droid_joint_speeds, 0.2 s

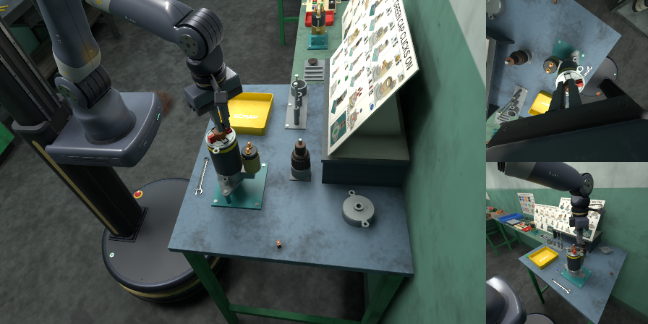R joints 17 26 82 0 72 28, 484 -132 264, -1 -1 -100, -70 -71 1, 9. Torso joints 529. Base. Camera 705 -663 793, -22 61 -76, 97 17 -14

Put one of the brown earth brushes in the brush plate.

[0.01, 0.02, 0.03, 0.01, -0.05, -0.02, 0.94, 0.000, 0.000, 0.000, 0.00]
